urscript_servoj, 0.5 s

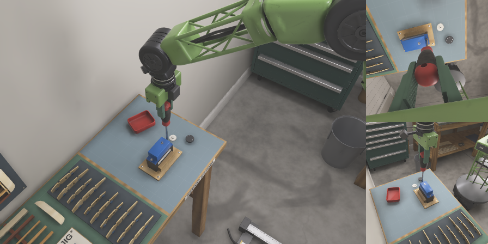R joints 4 36 89 0 55 8, 903 -52 1087, 1 0 -100, -20 -98 0, 31. Torso joints 641. Base. Camera 599 541 1886, 24 -57 -79, -93 -37 -1
servoj([0.0612, 0.6234, 1.5600, -0.0018, 0.9523, 0.1435])
rq_move(180)
set_torso([0.641])
set_base([0.000, 0.000, 0.0000])

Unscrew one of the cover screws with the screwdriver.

servoj([0.0615, 0.6268, 1.5590, -0.0084, 0.9515, -0.6689])
rq_move(255)
set_base([0.000, 0.000, -0.0001])
